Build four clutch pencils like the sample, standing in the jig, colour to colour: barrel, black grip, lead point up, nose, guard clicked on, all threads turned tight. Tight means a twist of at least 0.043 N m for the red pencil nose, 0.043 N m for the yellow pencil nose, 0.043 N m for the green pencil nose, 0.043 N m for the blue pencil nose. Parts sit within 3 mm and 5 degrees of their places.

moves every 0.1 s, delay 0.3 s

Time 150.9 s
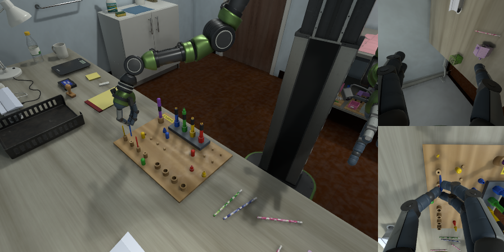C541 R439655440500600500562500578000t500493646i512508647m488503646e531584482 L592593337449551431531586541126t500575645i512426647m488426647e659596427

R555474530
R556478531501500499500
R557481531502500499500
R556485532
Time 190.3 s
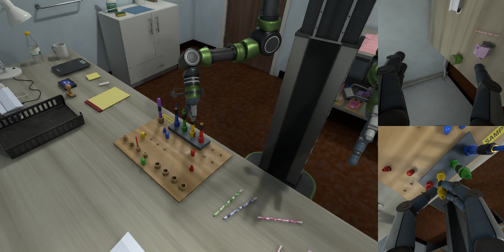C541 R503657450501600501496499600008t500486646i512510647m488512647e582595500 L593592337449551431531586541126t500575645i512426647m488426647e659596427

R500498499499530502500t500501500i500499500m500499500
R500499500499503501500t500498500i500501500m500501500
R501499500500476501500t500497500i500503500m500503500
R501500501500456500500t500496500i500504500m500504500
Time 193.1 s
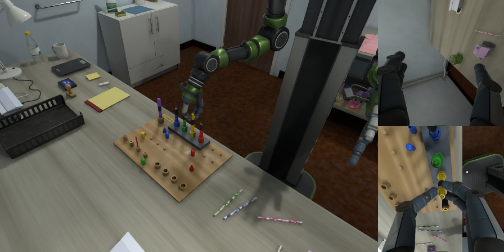C541 R503658450500600500575501567007t500487645i512510646m488511646e590594507 L593593337449551431531586541126t500575645i512426647m488426647e659596427

R500499501500495499500t500501500i500499500m500499500
R501499501501479499500t500499500i500501500m500501500
R501500501501462499500t500498500i500503500m500503500
R501500500500446500500t500497500i500504500m500504500
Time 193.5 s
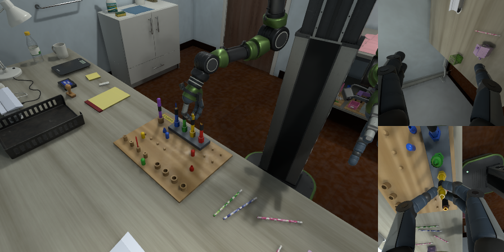C541 R503657450499600500574501567008t500486645i512510646m488512646e590594507 L593593337449551431531586541126t500575645i512426647m488426647e659596427

R501499500499436499500t500497500
R500499500499429499500
R500498500499426499500i500503500m500502500
R500499500499425499500t500499500i500503500m500502500
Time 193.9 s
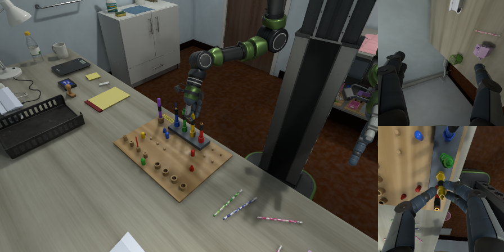C541 R504658450501600501538499592013t500483645i512513646m488515646e588594504 L593593337449551431531586541126t500575645i512426647m488426647e659596427

R500499501499425499500
R501499501499436499500t500505500i500495500m500495500
R501498501500458498500t500505500i500495500m500495500
R501499501500491499500t500505500m500495500
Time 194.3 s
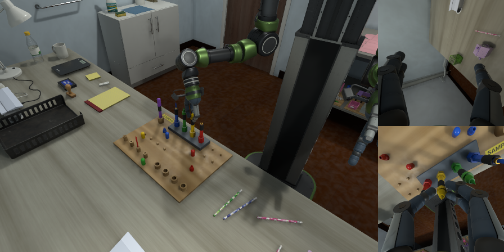C541 R504658450500600501455499589018t500482645i512517646m488517647e577596498 L593593337449551431531586541126t500575645i512426647m488426647e659596427

R500499501501528500500t500505500i500495500m500495500
R501500501501556500500t500499500i500495500m500500499
R501500501500571500500t500499500i500495500m500500499
R502500500500575501500t500504498i500499499m500496498
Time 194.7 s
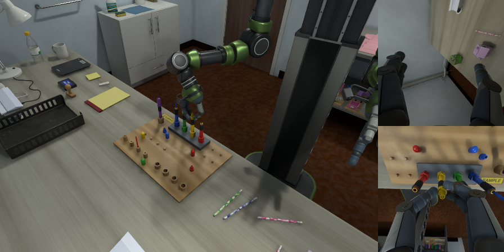C541 R503658450500600500423500563010t500486646i512512646m488514647e568596494 L593593337449551431531586541126t500575645i512426647m488426647e659596427

R501500500500576501500t500509497i500499499m500494499
R501500500500574502500t500511496i500498498m500493498
R500500500499568502500t500509497i500496498
R500499500499561503500t500507498m500494498
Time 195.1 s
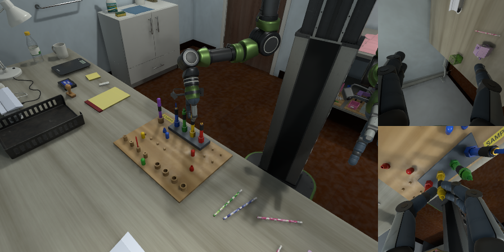C541 R504658450501600501491499600008t500486646i512509647m488513646e579596499 L593592337449551431531586541126t500575645i512426647m488426647e659596427

R500499500499544502500t500502499i500498499m500497499
R500498499499523502500t500499500i500501500m500501500
R500499500500495501500t500498500i500502500m500502500
R501499500500470500500t500497500i500503500m500503500
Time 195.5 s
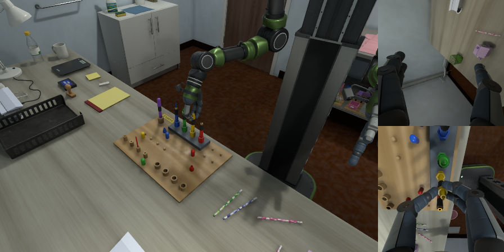C541 R504658450501600501564499577007t500488645i512510646m488513647e588594505 L593593337449551431531586541126t500575645i512426647m488426647e659596427

R501499501500451500500t500496500i500504500m500504500
R501499501500438500500t500496500i500506500m500504500
R500499500499431500500
R499499500499426499500m500501500
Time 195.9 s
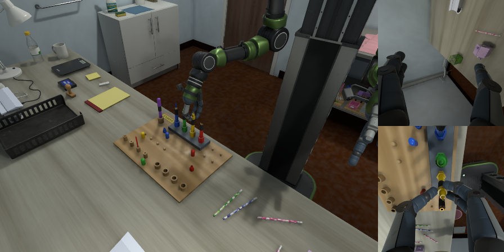C541 R504658450501600501558499581012t500485645i512513646m488515647e589594505 L593593337449551431531586541126t500575645i512426647m488426647e659596426

R500499500499425499500
R500499500499425499500
R501498500499430498500t500505500i500496500m500494500
R501498501500451498500
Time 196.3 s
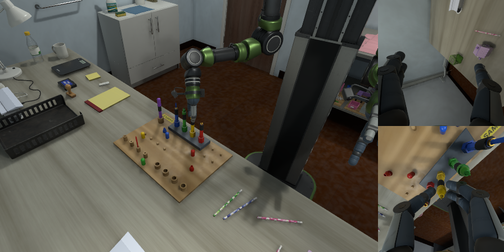C541 R504658450500600501482499598019t500481646i512518646m488518647e582595500 L593592337449551431531586541126t500575645i512426647m488426647e659596427

R501498501501479499500t500505500i500496500m500494500
R501500501501518500500t500505500i500495500m500494500
R501500501501549500500t500501500m500499499
R501500501500568500500i500495500
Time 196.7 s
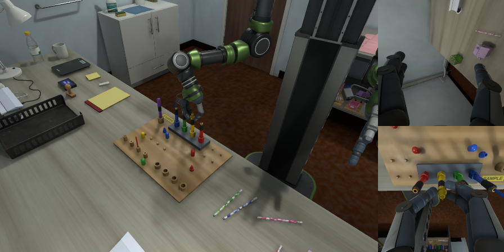C541 R504658450500600500421500561012t500485646i512515646m488514647e569596495 L593593337449551431531586541126t500575645i512426647m488426647e659596427

R501500501500575501500i500495500
R501500500500576501500t500504499i500499500m500496499
R501500500500575502500t500508497i500498498m500493498
R500500500499569502500t500510496i500497498m500493498
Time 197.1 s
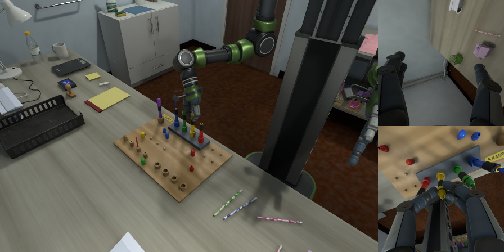C541 R504658450501600501463499593009t500486646i512511647m488514647e575596497 L593592337449551431531586541126t500575645i512426647m488426647e659596427

R500500500499563502500i500496498
R500499500499550502500t500504499i500497499m500497499
R500498499499530502500t500499500i500499500m500499500
R500499500500504502500t500498500i500501500m500501500
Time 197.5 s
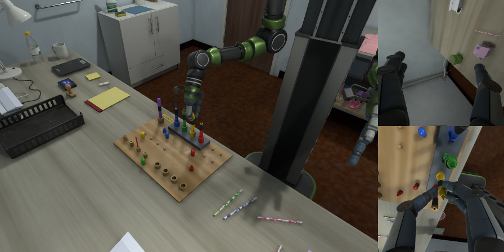C541 R504658450501600501537498593007t500487645i512511646m488512647e587595503 L593593337449551431531586541126t500575645i512426647m488426647e659596427

R501499500500477501500t500497500i500503500m500503500
R501500501500456500500t500496500i500504500m500504500
R501499501500442499500t500495500i500507500m500506500
R500499500499433499500t500497500i500505500m500503500
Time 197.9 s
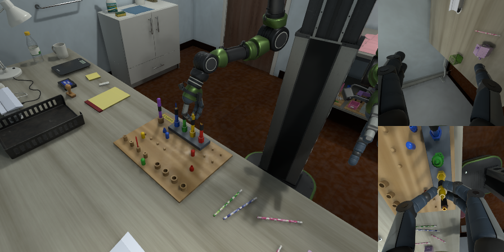C541 R503658450500600500570500571010t500485646i512512647m488513647e589594506 L593593337449551431531586541126t500575645i512426647m488426647e659596427

R499498500499427499500
R500499500499425499500
R500498501499425499500
R501499501499426499500t500503500i500498500m500497500
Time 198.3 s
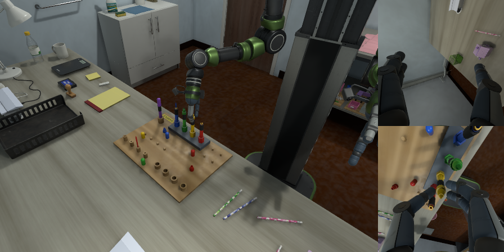C541 R504658450500600501511499599020t500481646i512518647m488518647e585595502 L593593337449551431531586541126t500575645i512426647m488426647e659596426

R501498501499444498500t500505500i500495500m500494500
Rt500505500
R501499500501507499500t500505500i500495500m500494500
R501500501501541500500t500505500i500495500m500494500
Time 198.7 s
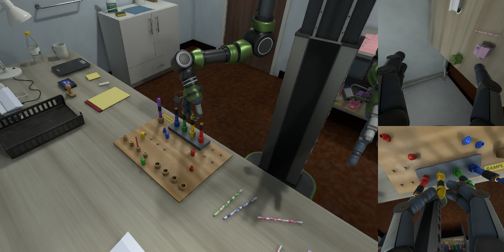C541 R504658450499600500431499572018t500482646i512517647m488517647e573596496 L593593337449551431531586541126t500575645i512426647m488426647e659596427

R501500501501564501500t500501500i500495500m500499500
R501500501500574501500t500502499i500499500m500497499
R501500500500576501500t500505498i500498499m500495498
R501500500499576501500t500509496i500497498m500492497
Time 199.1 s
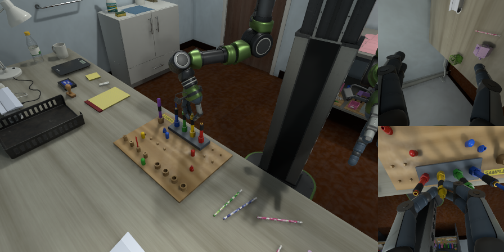C541 R503658450500600501439500579009t500486646i512512647m488512648e571596495 L593593337449551431531586541126t500575645i512426647m488426647e659596427

R500500500499571502500i500495498
R500500500499565502500
R500499500500555503500
R500499499499537502500
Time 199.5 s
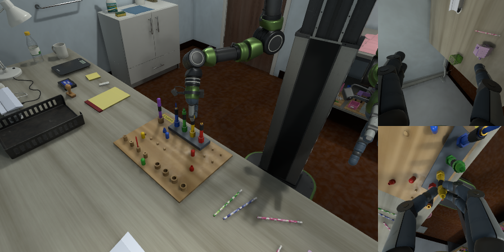C541 R504658450502600501522499598007t500487645i512511647m488511647e583595501 L593593337449551431531586541126t500575645i512426647m488426647e659596427

Ri500495498
hold
R500499500500501501500
hold
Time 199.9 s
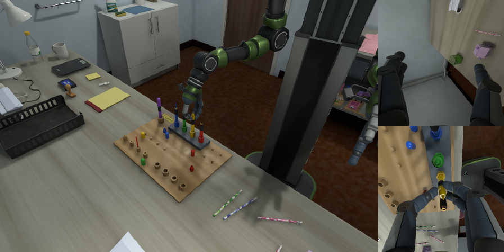C541 R504658450500600500573500569007t500488645i512511647m488511647e589594506 L593593337449551431531586541126t500575645i512426647m488426647e659596427

hold
R501499501500499500500t500505499i500496499m500495498
R501500501500495500500t500501500i500499500m500498500
R501500501500480499500t500499500i500501500m500501500
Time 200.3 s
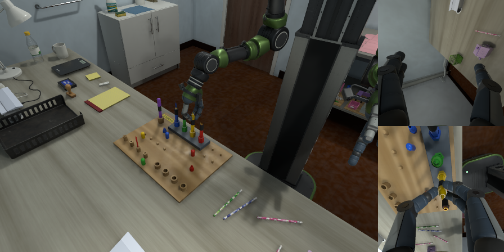C541 R503658449500600500574500567007t500488645i512511646m488511647e590594506 L593593337449551431531586541126t500575645i512426647m488426647e659596426

R501500501500463499500t500498499i500502500m500503500
R500500501500447499500t500497500i500504500m500504500
R500500501500436500500t500496500i500505500m500506500
R500499500499429500500t500495500
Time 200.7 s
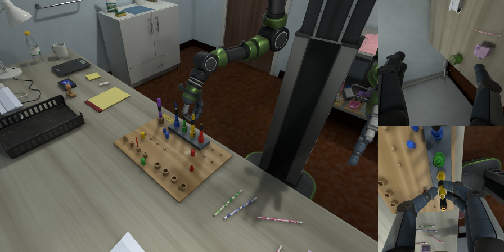C541 R504658450500600500566500575009t500486646i512512647m488512648e589594506 L593592337449551431531586541126t500575645i512426647m488426647e659596427

R500498500499426499500t500497500m500503499
R500498500499425499500
R500498501499425499500i500501500
R501499501499436499500t500505500i500495500m500495500
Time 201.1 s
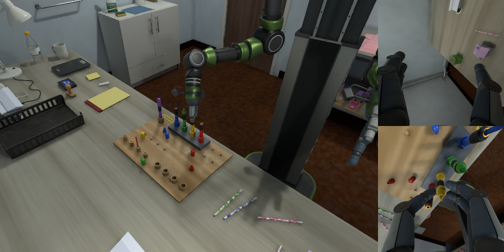C541 R504658450500600501498499600019t500481645i512517647m488518647e584595501 L593593337449551431531586541126t500575645i512426647m488426647e659596426

R501499501500458498500
R501499501501491499500t500505500i500495500m500495500
R501499501501528500500t500505500i500494500m500495500
R501500501501556501500t500505500i500494500m500495500
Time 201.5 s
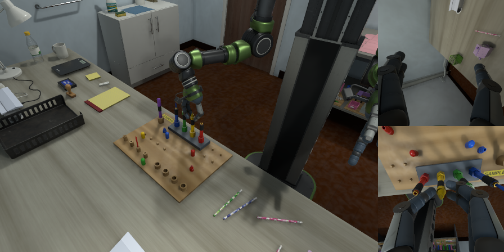C541 R504658450500600500425500566016t500483646i512516647m488516647e571596496 L593593337449551431531586541126t500575645i512426647m488426647e659596427

R501500501500571501500t500500499i500494500m500499500
R501500500500576501500t500503499i500498499m500497499
R501500500499577501500t500507497i500497498m500495498
R500500500499574502500t500510496i500496497m500494497
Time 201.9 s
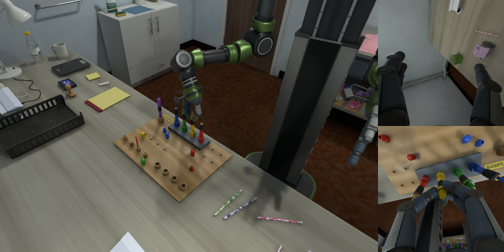C541 R503658450500600501449499586008t500486646i512511647m488513647e572596496 L593593337449551431531586541126t500575645i512426647m488426647e659596427

R500500500499568502500
R500500500499561502500t500507497i500495498m500494498
R500499499499544502500t500503499i500497499m500497499
Rt500499500i500500501m500500501
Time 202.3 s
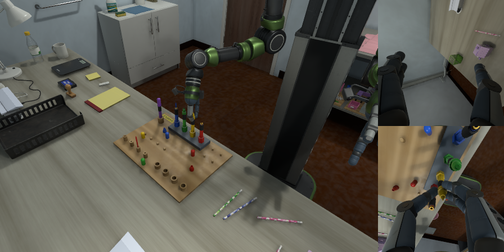C541 R504658450501600501534498594007t500487645i512510647m488512647e585595502 L593593337449551431531586541126t500575645i512426647m488426647e659596427

R501499500500494501500t500498500i500502500m500502500
R501499501500469500500t500497500i500503500m500503500
R501499501500451500500t500496500i500504500m500504500
R500499501499439500500t500495500i500507500m500505500
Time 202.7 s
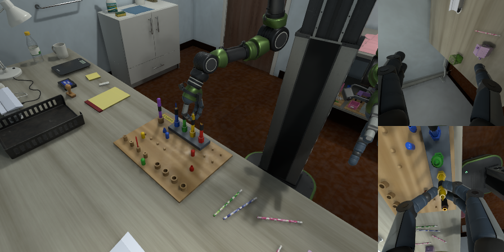C541 R503658450500600500573500568009t500486645i512511647m488513647e589594506 L593593337449551431531586541126t500575645i512426647m488426647e659596427

R500499500499431500500t500497501i500505500
R500498500499426499500t500499500m500502499
R500498500499425499500
R500499500499425499500
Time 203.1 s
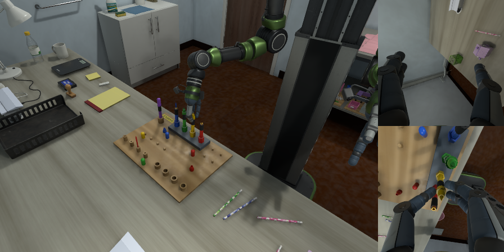C541 R504658450500600501526499597018t500482645i512516647m488517647e587595503 L593593337449551431531586541126t500575645i512426647m488426647e659596426

R500499500499430499500t500505500i500494500m500495500
R501499500500451498500m500496500
R501498501501479499500t500505500m500496500
R501499501501518500500t500505500i500494499m500495500
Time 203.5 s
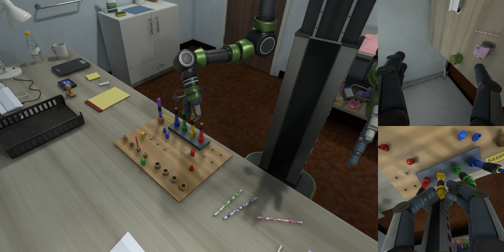C541 R504658450499600500442500582020t500481645i512518647m488518646e575596497 L593593337449551431531586541126t500575645i512426647m488426647e659596427

R501500501501549500500t500505500i500494500
R501500501500568500500t500500499i500494500m500501500
R501500501500575501500t500503498i500498499m500498499
R501500501500576501500t500507497i500497498m500495498
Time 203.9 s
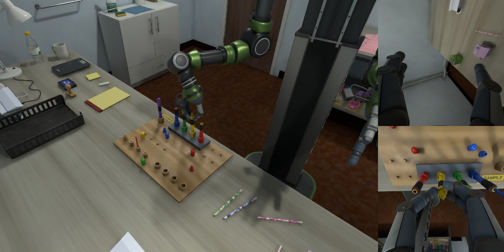C541 R504658450500600501429499570009t500487646i512511647m488514647e569596495 L593593337449551431531586541126t500575645i512426647m488426647e659596427

R501500500500575502500t500509497i500496497m500494498
R500500500499570502500
R500500500499564503500
R500499500499550503500t500504499i500497499m500497499
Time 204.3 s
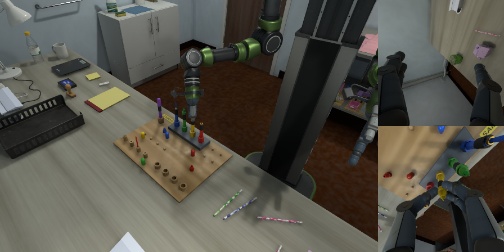C541 R504658450501600502507498600007t500487645i512510647m488513646e581595500 L593592337449551431531586541126t500575645i512426647m488426647e659596427

R500498499499530502500t500501500i500499500m500499500
R500499500499504501500t500498500i500501500m500501500
R500499500500476500500t500497500i500503500m500503500
R501500501500456500500t500496500i500504500m500504500
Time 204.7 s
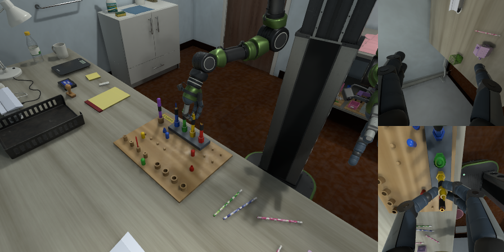C541 R504658450501600500570499571007t500488645i512511647m488513647e589594505 L593593337449551431531586541126t500575645i512426647m488426647e659596427

R501499501500441500500t500496500i500507500m500505500
R501499500499433499500i500505500m500503500
R500498500499428499500t500498500m500501500
R500499500499426499500
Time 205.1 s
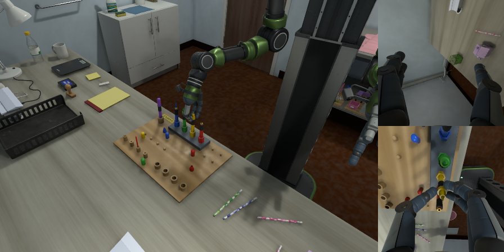C541 R504658450501600501549499587014t500484646i512514647m488516647e589594505 L593593337449551431531586541126t500575645i512426647m488426647e659596426

R500499500499425499500
R500499500499426499500t500503500i500497500m500497500
R501498501499444498500t500505500i500495500m500495500
R501498501500468499500t500505500i500495500m500495500
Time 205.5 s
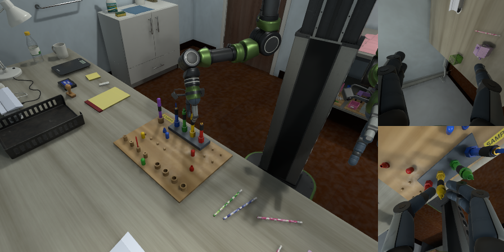C541 R504658450500600501468499595020t500481646i512518647m488518647e579596499 L593593337449551431531586541126t500575645i512426647m488426647e659596427

R501499501501507499500t500505500i500495500m500495500
R500500501501540500500t500505500i500494500m500495500
R501500501501564500500t500501500m500499500
R501500501500574501500t500503499i500499499m500498499
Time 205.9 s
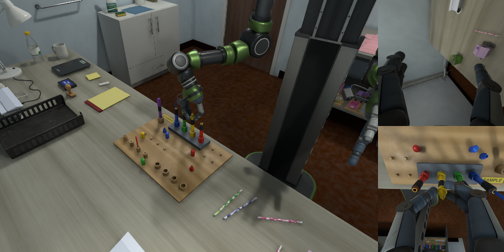C541 R504658450500600500420500560011t500486646i512514647m488514647e569596495 L593593337449551431531586541126t500575645i512426647m488426647e659596427

R501500500500576501500t500506497i500497498m500495498
R501500500500576502500t500509496i500496497m500493497
R501500500500571502500i500495498
R500500500499565502500
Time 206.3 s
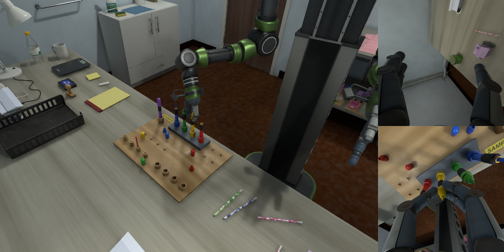C541 R504658450501600501478499598008t500487646i512511647m488513647e577596498 L593592337449551431531586541126t500575645i512426647m488426647e659596427

R500499500499556503500m500492497
R500499500499538502500i500498499
hold
hold
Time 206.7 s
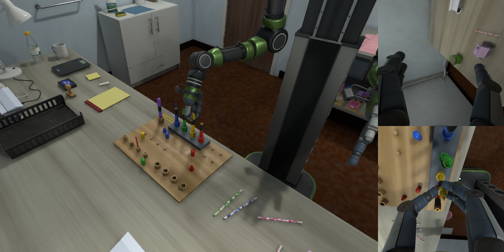C541 R504658450502600501556498583006t500488645i512508645m488514647e588594504 L593593337449551431531586541126t500575645i512426647m488426647e659596427

hold
Ri500501500m500490496
Ri500501501m500491497
R501499500500500501500t500503499m500496499
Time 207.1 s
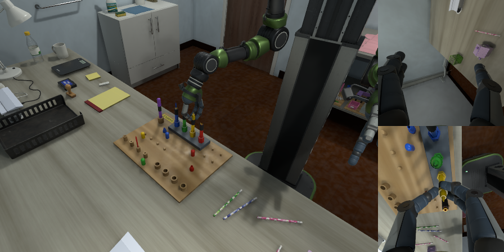C541 R503658450500600500575500567005t500488645i512508645m488514647e589594506 L593592337449551431531586541126t500575645i512426647m488426647e659596427

R502499500500498501500t500499500i500500499m500501500
R502499500500485501500t500498500i500501499m500502500
R502499500500467500500t500497500i500503500m500503500
R501499500500451499500t500496500i500505501m500504500
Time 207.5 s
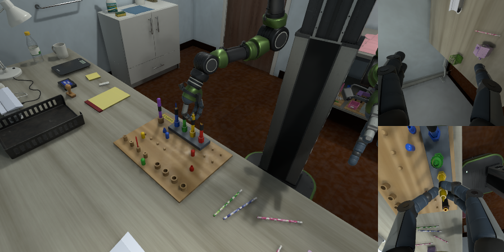C541 R503658450500600500575500567006t500488645i512508646m488514647e589594506 L593593337449551431531586541126t500575645i512426647m488426647e659596427

R500499500500439499500t500495500i500508501
R500499500500431499500i500509501m500501499
R500498500499427500500i500506501
R500498500499425500500
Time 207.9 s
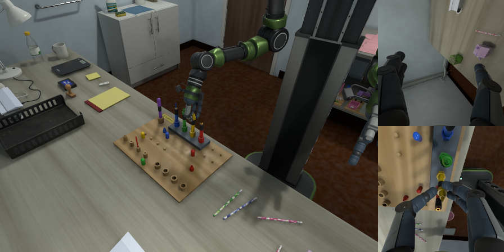C541 R504658450500600501544499590013t500484645i512511645m488518647e589594505 L593593337449551431531586541126t500575645i512426647m488426647e659596427

R500499501499425499500
R500499501500430499500t500505500i500496500m500495500
R501499501500451498500
R501499501501479499500i500496500
